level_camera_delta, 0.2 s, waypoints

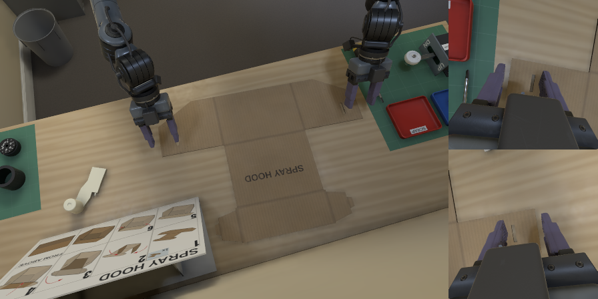R -170 767 298, 18 85 -50, -98 9 -20, 57. L 377 767 409, 3 84 -54, -98 -9 -20, 57. Base. Camera 819, -1 94 33, 100 1 0

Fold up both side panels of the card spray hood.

R501509499 L499509499
